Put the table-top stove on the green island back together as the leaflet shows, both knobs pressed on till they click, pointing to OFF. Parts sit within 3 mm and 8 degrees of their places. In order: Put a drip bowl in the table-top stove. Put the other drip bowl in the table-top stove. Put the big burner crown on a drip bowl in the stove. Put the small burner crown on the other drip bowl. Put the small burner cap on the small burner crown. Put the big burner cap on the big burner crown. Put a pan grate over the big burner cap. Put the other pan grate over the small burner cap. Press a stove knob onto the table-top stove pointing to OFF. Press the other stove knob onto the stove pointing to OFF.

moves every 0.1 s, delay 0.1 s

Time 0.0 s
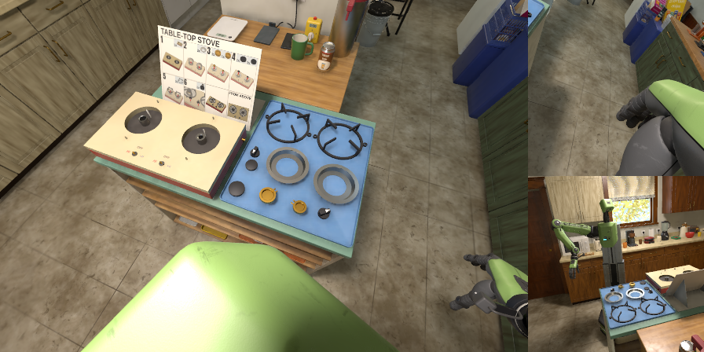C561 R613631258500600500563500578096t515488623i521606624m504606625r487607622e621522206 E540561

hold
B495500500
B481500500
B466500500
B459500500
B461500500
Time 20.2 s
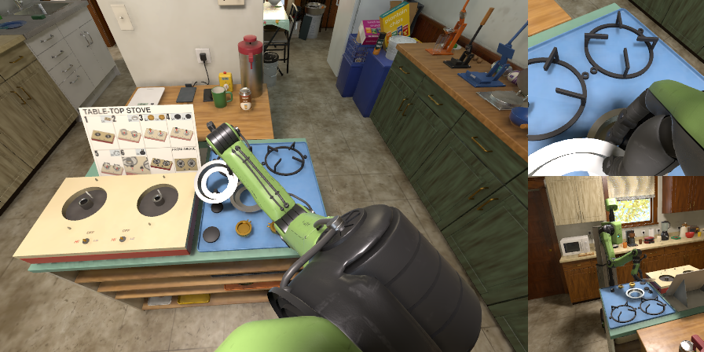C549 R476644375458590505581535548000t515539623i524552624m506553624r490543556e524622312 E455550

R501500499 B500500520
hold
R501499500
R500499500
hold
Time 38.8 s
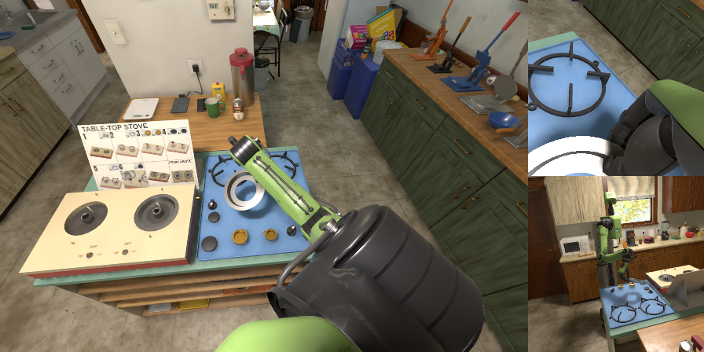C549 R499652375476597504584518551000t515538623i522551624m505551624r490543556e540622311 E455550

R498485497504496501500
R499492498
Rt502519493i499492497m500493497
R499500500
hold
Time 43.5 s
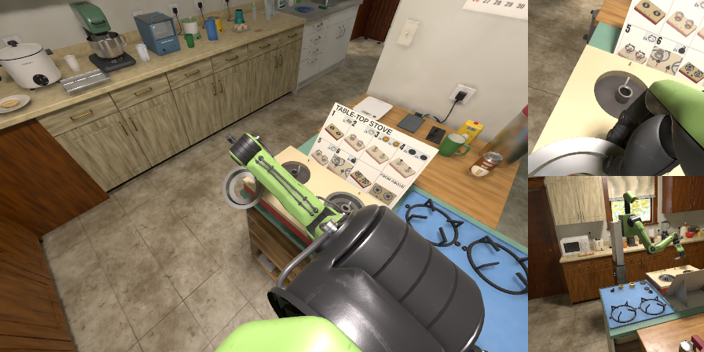C549 R498647374475597507581516557000t515539624i523552624m506552624r490543556e543622310 E455550

B551500500
B543500500
B533500500
B522500500
B510500500
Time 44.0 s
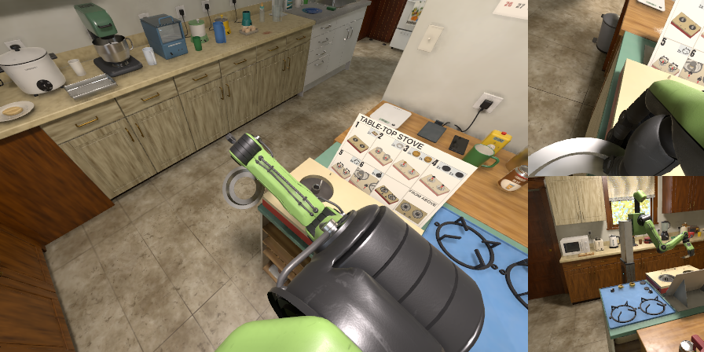C550 R499648374475597507581516557000t514539624i523551624m506552624r490543556e543622310 E455550

B502500496
B499500486
B499500473
R500500500500501501500 B500500461
B500500451
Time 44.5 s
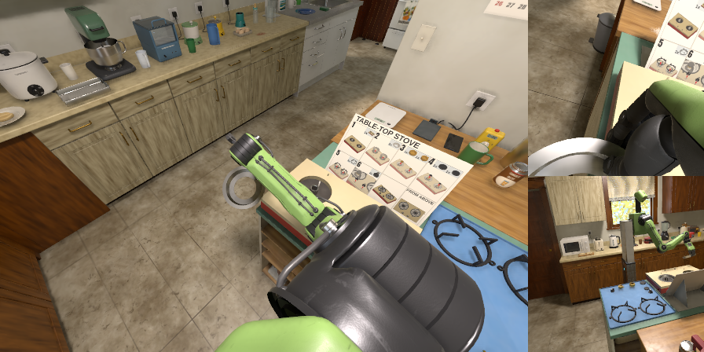C549 R498647374475597507581516557000t514539624i523551624m506552625r490543556e543622311 E455550

B500500441
B500500434
R501499499500500500500 B500500428
B500500424
B500500422
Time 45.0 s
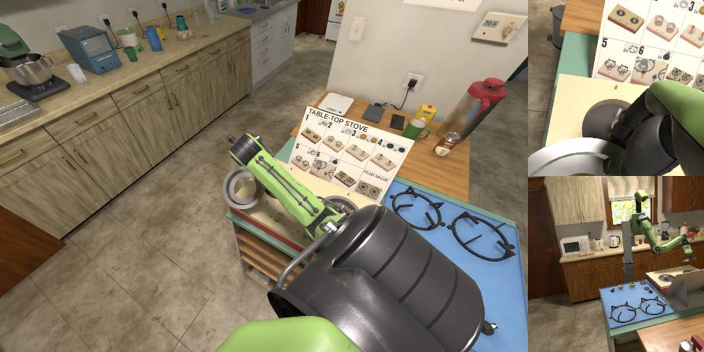C549 R499647374475597508581516556000t514539624i523551624m506552625r490543556e543622310 E455550

B500500423
B500500425
B500500429
B500500435
Rt502519491i499493497 B500500443
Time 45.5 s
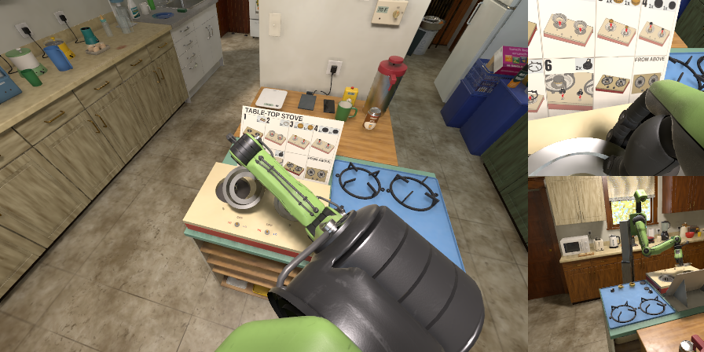C549 R499647374475597508581516556000t514539624i523551624m506552625r490543556e543622310 E455550

B500500452
B500500462
B500500474
B500500487
R498500500
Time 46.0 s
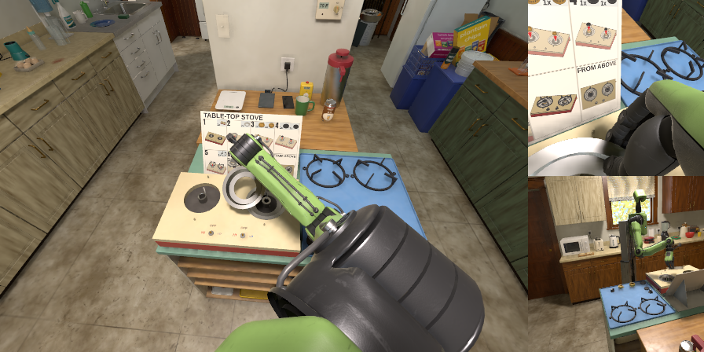C549 R499647374475597508581516556000t515539623i524551624m506552624r490543556e543622310 E455550

hold
hold
R499499499
hold
hold
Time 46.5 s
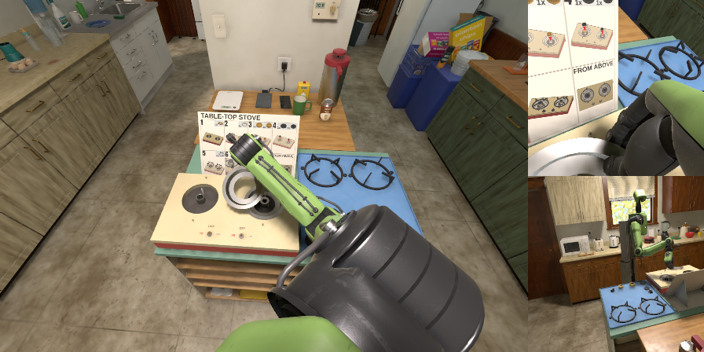C549 R498647374475597508581517556000t515539623i524551624m506552624r490543556e543622310 E455550

hold
R493504501498502502500
R484508503496505504500
R474510504494507506500
R467510505493509507500
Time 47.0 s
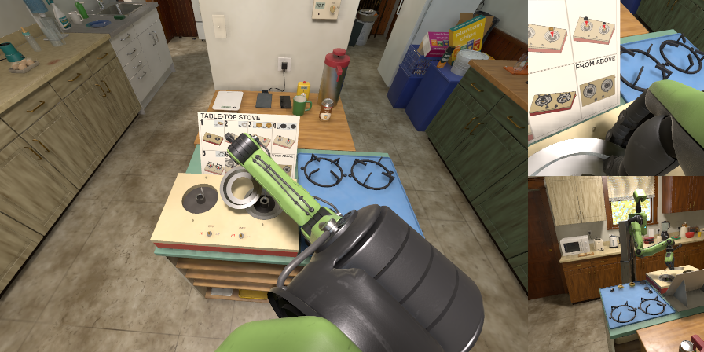C549 R495649375473596506582520553000t515539623i524551624m506552624r490543556e538623311 E455550

R460509505492511508500
R457507503491511508500
R457506500491511506500
R459507497491512505500
R464510493492511504500
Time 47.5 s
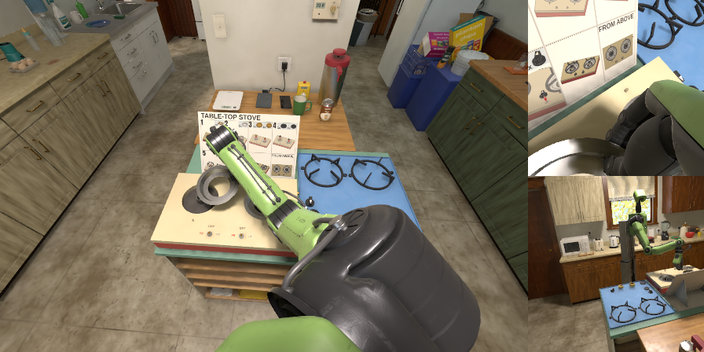C549 R474654376461592497587538532000t515539623i524551624m506552624r490543556e517619314 E455550

R469512491493509502500t503519492
R475513491494507501500
R482513492495505501500
R489513495
R496512498499501501500
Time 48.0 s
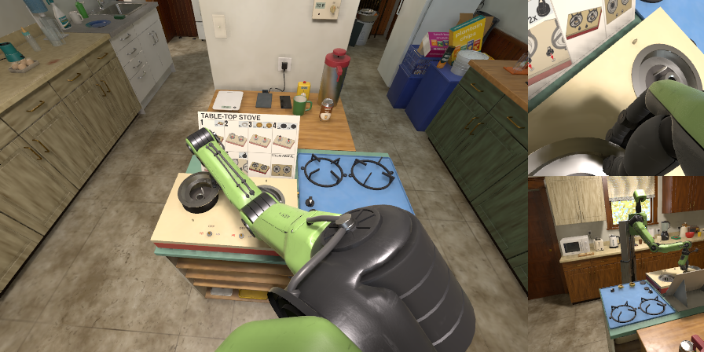C549 R459660372457590492589544512000t515539623i524551624m506552624r490543556e502614315 E455550

R499507499
hold
hold
hold
hold
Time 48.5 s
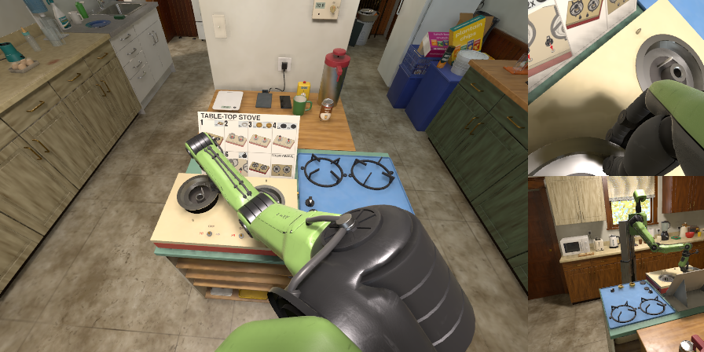C549 R458664371457590492589544511000t515539623i524551624m506552624r490543556e502614314 E455550

R499500500
hold
R498499500
hold
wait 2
R500500499
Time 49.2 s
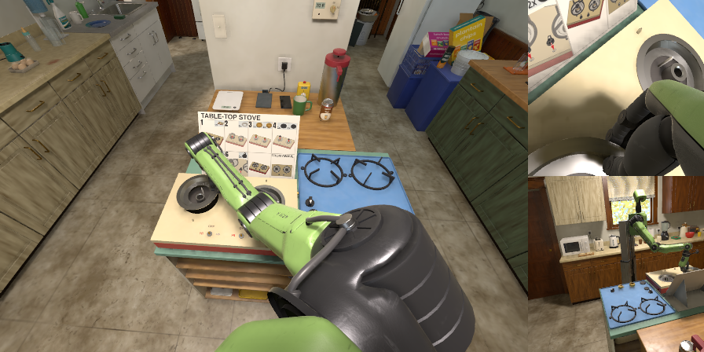C549 R458664371457590492589544511000t515539623i524551624m506552624r490543556e501614314 E455550

R501500499499501499500
R501501499498501499500
R500502500
R500503500
R500504499
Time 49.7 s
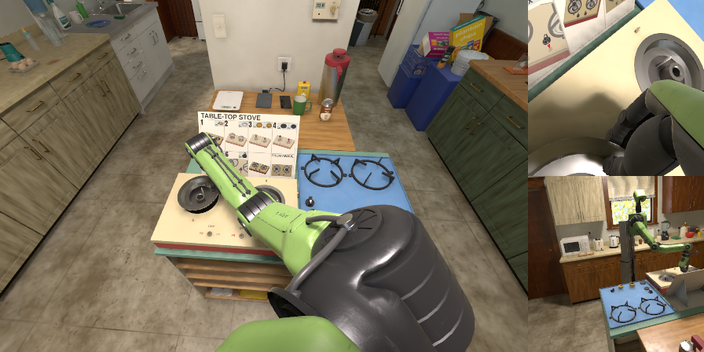C549 R458665371458590490590543509000t515539623i524551624m506552624r490543556e501613315 E455550

R500505499
R499505499
R499504500
R499504500
R499504500
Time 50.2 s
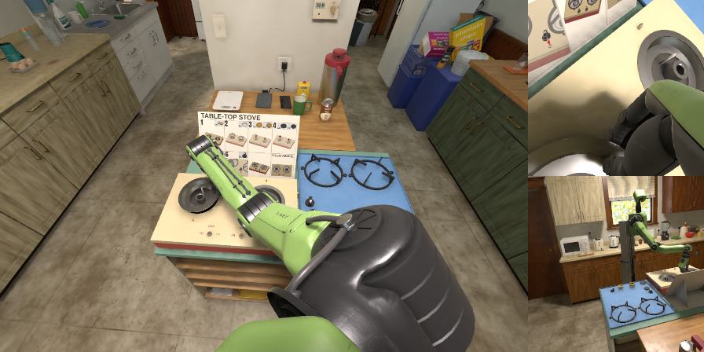C549 R458667371458590490590543509000t515539623i524551624m506552624r490543556e501614314 E455550

R499505499
R499505499
R500505499
R500504500
R499505500
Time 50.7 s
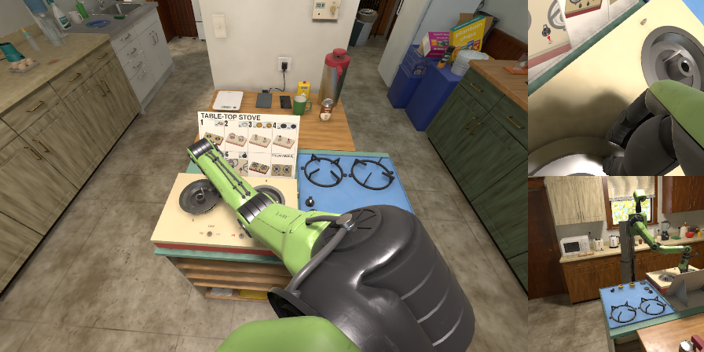C549 R458670371458590490590543509000t515539623i524551624m506552624r490543556e501614314 E455550

R499504500500501500500
R499504499
R499503499
R500503499
hold
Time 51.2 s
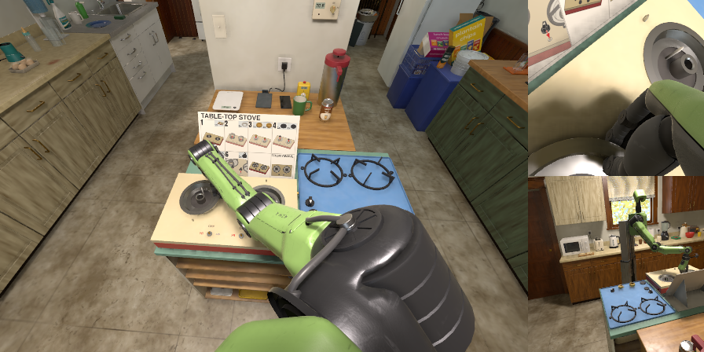C549 R458672371457590491590543509000t515538623i523551624m506552624r490543556e501614315 E455550

hold
Rt501510497i499497499m500496498
R500502499t500501500i500501500m500500501
R500501499t500499500i500502500m500502500
Rt500498499i500504500m500504500
R500500500t500498499i501505500m500505500
